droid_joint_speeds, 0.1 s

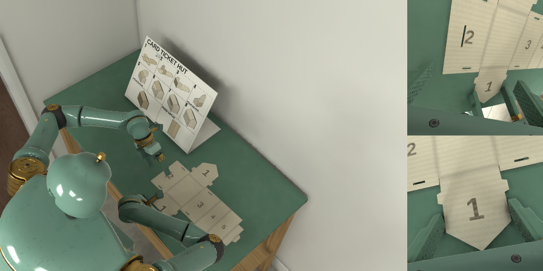R joints 66 10 -97 119 74 -139 -20, 381 6 16, 57 -4 -82, -7 -100 0, 86. L joints 76 44 -76 104 -110 80 -154, 480 107 80, -4 -50 -86, -7 -86 51, 110. Torso joints 274. Base. Camera -84 -545 1483, 46 36 -81, 66 -75 4

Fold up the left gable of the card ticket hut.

[-0.73, 0.02, 0.60, -0.02, -0.26, -0.53, -0.35, 0.31, 0.00, 0.01, 0.00, 0.01, 0.00, 0.00, 0.00, 0.00, -0.001, 0.000, 0.000, 0.00]
